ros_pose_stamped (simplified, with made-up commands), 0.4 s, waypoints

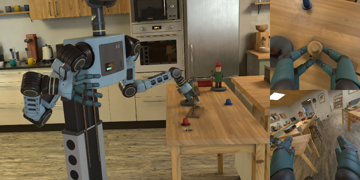R 286 -364 358, 75 64 -19, 56 -76 -33, 112, tips 19 -66 131, 19 66 131, -19 66 131, -19 -66 131. L 293 602 65, 41 34 -85, 63 -77 0, 32, tips 19 24 131, 19 -24 131, -19 -10 127, -19 10 127. Base. Camera 952 -1235 599, -49 84 -22, 87 49 -7
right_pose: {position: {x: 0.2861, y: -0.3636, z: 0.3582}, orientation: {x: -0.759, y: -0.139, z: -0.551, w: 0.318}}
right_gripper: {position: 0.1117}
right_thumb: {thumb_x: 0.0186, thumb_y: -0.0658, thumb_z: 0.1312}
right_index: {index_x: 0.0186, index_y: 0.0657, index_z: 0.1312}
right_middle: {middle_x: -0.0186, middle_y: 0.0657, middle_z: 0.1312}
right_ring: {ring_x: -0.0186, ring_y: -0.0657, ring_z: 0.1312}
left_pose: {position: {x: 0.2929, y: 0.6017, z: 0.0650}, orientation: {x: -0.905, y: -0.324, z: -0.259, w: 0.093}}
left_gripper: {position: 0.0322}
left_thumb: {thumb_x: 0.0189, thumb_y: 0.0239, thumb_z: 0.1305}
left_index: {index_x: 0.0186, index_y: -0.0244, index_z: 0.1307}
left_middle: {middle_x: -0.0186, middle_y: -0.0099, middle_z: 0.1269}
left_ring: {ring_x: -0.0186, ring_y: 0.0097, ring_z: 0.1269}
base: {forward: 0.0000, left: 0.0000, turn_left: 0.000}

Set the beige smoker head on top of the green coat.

right_pose: {position: {x: 0.2860, y: -0.3635, z: 0.3583}, orientation: {x: -0.759, y: -0.140, z: -0.551, w: 0.318}}
left_pose: {position: {x: 0.2905, y: 0.6033, z: 0.1064}, orientation: {x: -0.905, y: -0.324, z: -0.258, w: 0.093}}
left_gripper: {position: 0.0175}
left_thumb: {thumb_x: 0.0189, thumb_y: 0.0147, thumb_z: 0.1283}
left_index: {index_x: 0.0186, index_y: -0.0093, index_z: 0.1266}
left_middle: {middle_x: -0.0186, middle_y: -0.0094, middle_z: 0.1268}
left_ring: {ring_x: -0.0186, ring_y: 0.0093, ring_z: 0.1268}
base: {forward: -0.0001, left: 0.0001, turn_left: 0.000}
